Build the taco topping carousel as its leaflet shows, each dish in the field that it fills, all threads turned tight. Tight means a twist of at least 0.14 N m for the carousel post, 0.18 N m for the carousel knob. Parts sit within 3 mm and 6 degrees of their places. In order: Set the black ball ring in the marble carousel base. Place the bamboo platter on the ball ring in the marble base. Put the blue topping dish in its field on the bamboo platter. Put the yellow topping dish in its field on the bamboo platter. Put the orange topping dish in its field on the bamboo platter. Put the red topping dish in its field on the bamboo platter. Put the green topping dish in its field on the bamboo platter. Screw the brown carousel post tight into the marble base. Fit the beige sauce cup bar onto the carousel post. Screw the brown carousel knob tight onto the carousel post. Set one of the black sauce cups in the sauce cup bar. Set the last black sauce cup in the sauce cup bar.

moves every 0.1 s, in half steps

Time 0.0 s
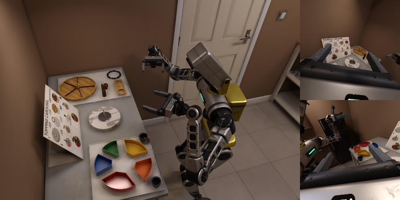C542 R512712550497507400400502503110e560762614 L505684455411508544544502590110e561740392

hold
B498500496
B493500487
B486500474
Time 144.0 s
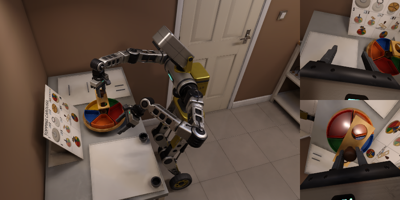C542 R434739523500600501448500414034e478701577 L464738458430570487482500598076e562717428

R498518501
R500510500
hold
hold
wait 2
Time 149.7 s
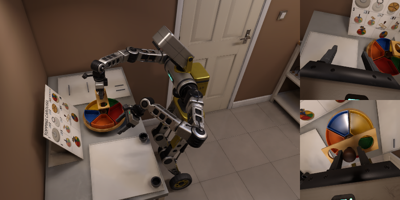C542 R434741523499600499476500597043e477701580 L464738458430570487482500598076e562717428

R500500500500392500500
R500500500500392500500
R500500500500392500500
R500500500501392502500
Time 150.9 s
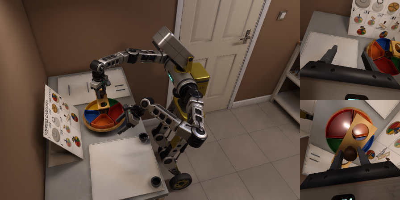C542 R433741523500600500459500409043e476702579 L464738458430570487482500598076e562717428

R500500500500392500500
R500500500500394500500
R500500500500394500500
R500500500501396502500
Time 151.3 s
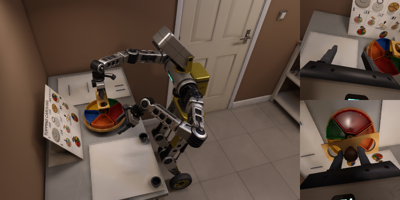C542 R433741523500600500539500408043e476703579 L464738458430570487482500598076e562717428

R500500500501428502500
R500500500500472500500
hold
R500500500500500500460
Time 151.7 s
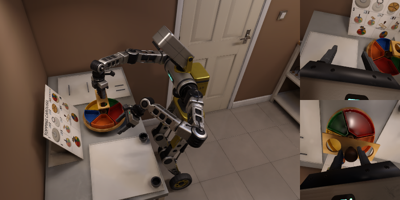C542 R434741523500600500566500425043e476703579 L464738458430570487482500598076e562717428

R500500500500502500460
R497500502501502502464
hold
R497500502500504500500
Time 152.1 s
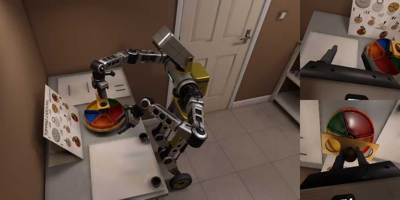C542 R434741523500600500566500425034e476703579 L464738458430570487482500598076e562717428

R497500502500538500500
R497500502500582500500
R497500502500604500500
R497500502500608500500
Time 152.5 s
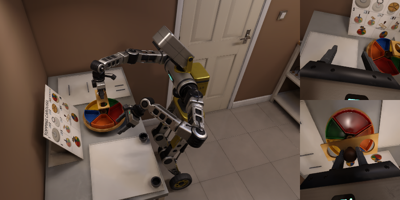C542 R434741523500600500522500402034e476703579 L464738458430570487482500598076e562717428

R497500502500610500500
R497500502500610500500
R498500504500610500500
R498500504500610500500
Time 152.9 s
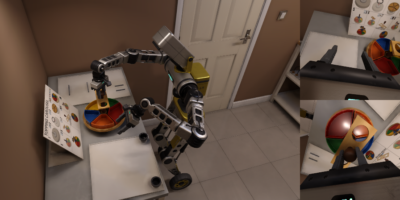C542 R434741523500600499443499418034e476703579 L464738458430570487482500598076e562717428

R498500504499610498500
R498500504499610498500
R498500504500610500500
R498500504502612499500
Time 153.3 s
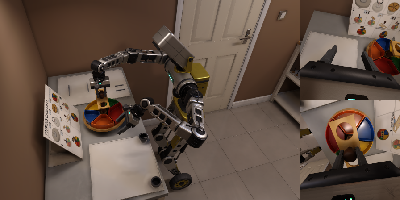C542 R434741523500600499401499486034e476702580 L464738458430570487482500598076e562717428

R498500504502612499500
R498500504500610500500
R498500504500610500500
R498500504499610498500
